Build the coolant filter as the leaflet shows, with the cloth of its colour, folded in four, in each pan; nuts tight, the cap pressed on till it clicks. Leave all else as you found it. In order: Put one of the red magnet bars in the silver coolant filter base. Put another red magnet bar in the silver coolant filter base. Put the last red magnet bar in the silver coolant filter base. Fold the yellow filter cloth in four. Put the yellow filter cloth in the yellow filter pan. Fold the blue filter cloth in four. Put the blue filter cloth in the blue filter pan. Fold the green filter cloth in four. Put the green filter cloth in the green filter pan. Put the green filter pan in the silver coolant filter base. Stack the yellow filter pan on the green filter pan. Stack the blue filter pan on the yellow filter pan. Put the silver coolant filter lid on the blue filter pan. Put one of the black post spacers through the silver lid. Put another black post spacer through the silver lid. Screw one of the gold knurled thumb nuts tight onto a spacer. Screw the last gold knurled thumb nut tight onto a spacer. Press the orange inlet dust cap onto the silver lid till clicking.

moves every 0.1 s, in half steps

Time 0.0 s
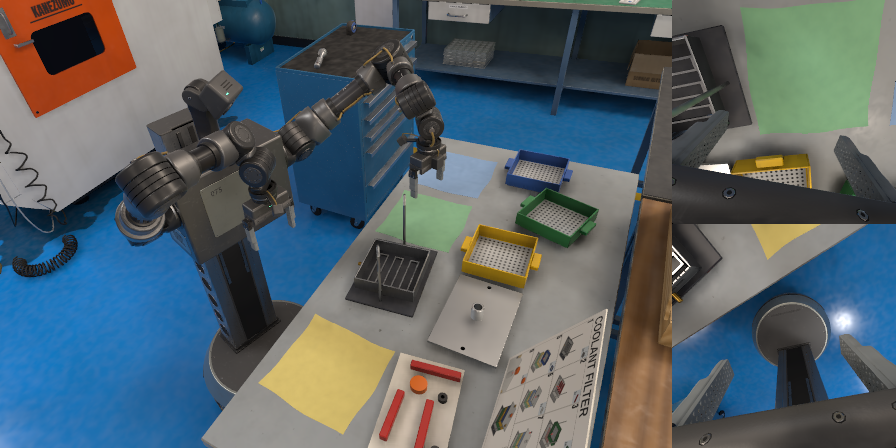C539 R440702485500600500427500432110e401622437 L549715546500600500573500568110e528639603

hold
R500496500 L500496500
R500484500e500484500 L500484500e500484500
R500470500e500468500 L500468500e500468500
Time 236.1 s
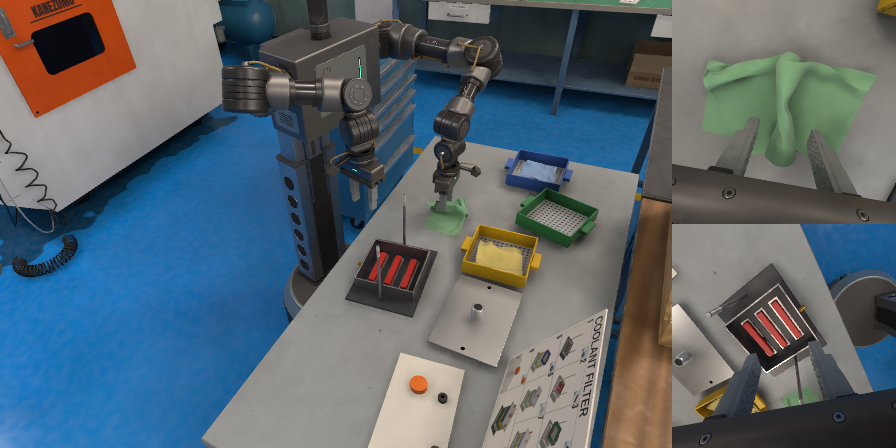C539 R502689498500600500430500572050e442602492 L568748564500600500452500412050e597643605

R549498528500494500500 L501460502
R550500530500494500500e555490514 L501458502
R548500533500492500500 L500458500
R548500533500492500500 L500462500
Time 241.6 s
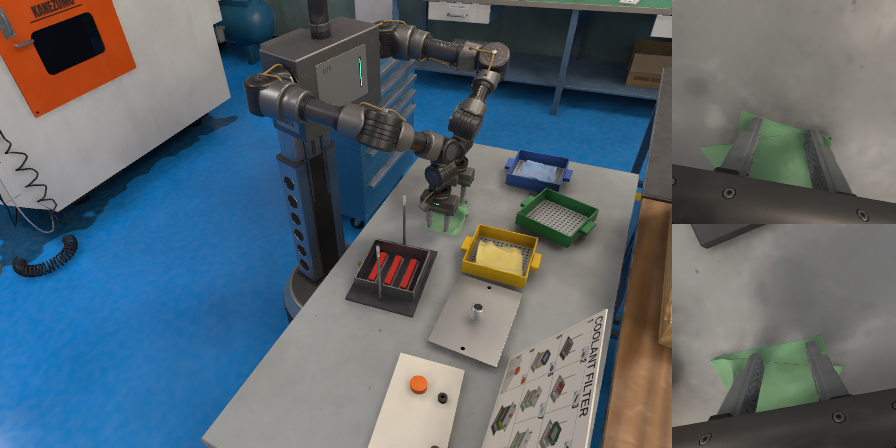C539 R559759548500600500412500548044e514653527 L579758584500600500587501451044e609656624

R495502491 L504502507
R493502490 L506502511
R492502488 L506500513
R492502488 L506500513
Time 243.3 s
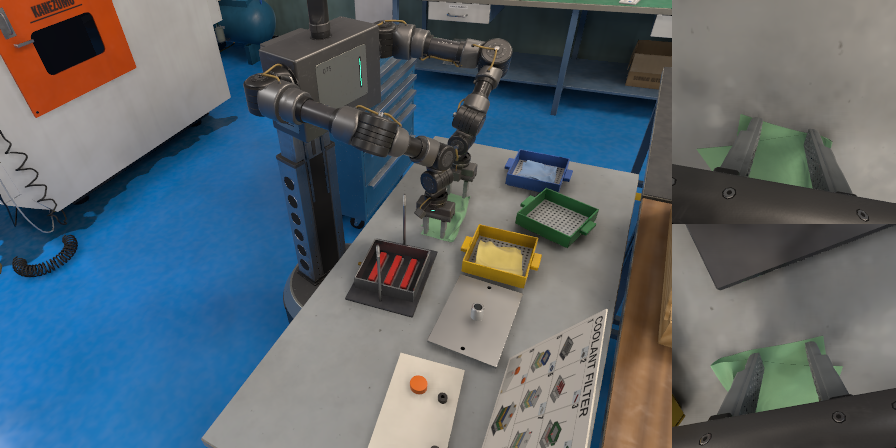C539 R555759541500600500412500548044e510652521 L582758591500600500587501451044e613655632

L491478499
L482484497500500500486
L471490495
L460496494500500500485
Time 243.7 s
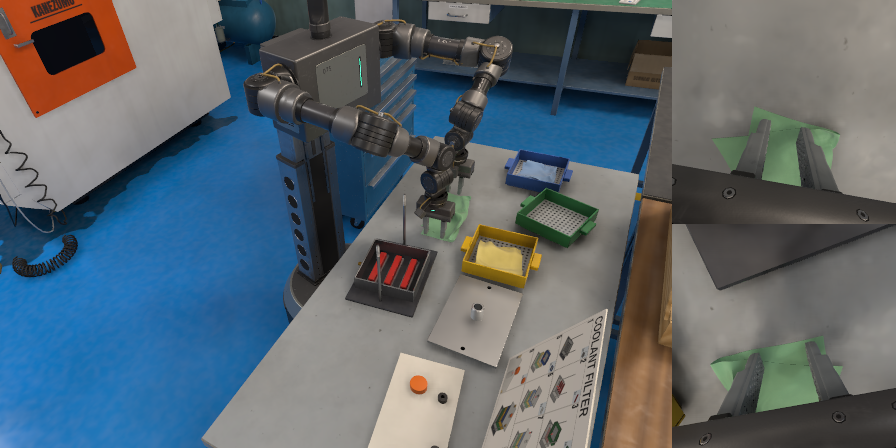C539 R555759541500600500412500548044e510652521 L579754590500600500587500451028e612653630

L454500494
L451500493500500500493
L456500493e483500466
L461500496
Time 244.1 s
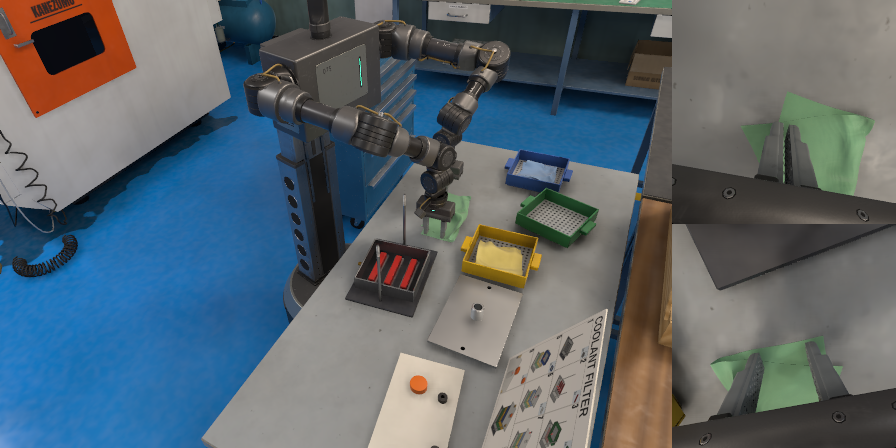C539 R555759541500600500412500548044e510652521 L569754589500600500587500451004e609654623

L473500496
L480502496
L486506496
L491510499
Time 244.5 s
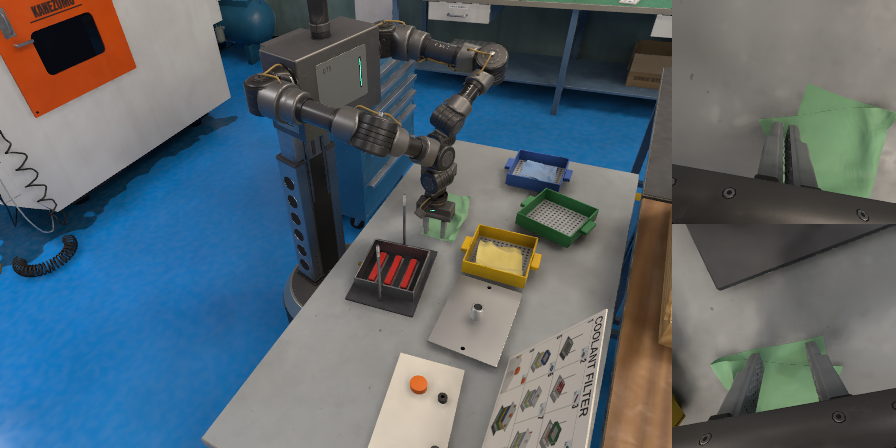C539 R555759541500600500412500548044e510652521 L564755588500600500587500451004e607655620

L493512498
L493512498
L494512500
L494512500
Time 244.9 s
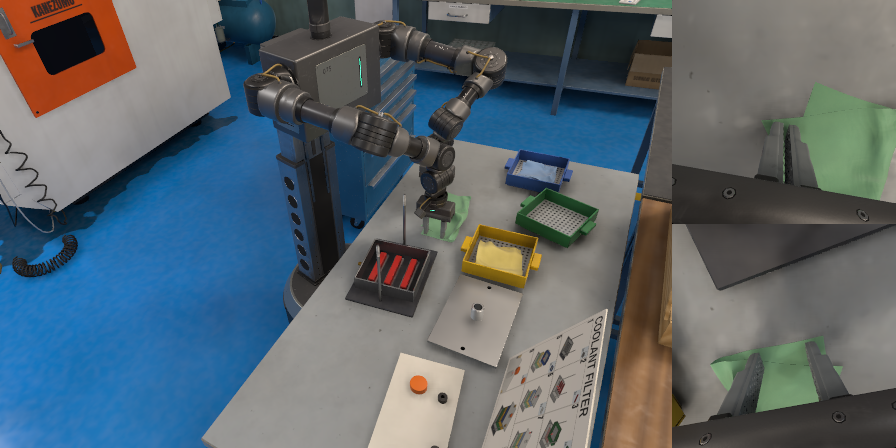C539 R555759541500600500412500548044e510652521 L563757588500600500587500451004e606657619

L498508501500502500500
L503504501500504500500
L508502504500508500500
L511502507500512500500
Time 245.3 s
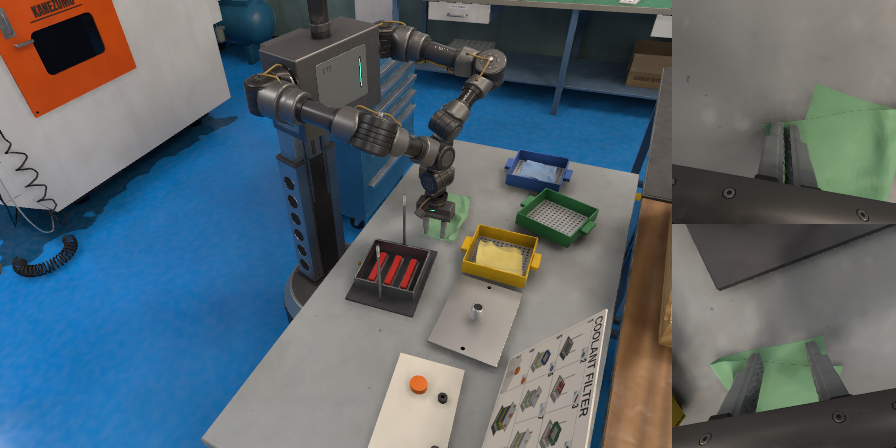C539 R555759541500600500412500548044e510652521 L563759588499600500586500449004e606658619

L511500509500514500500
L513500508500514500500
L513500508500514500500
L513500508500514500500
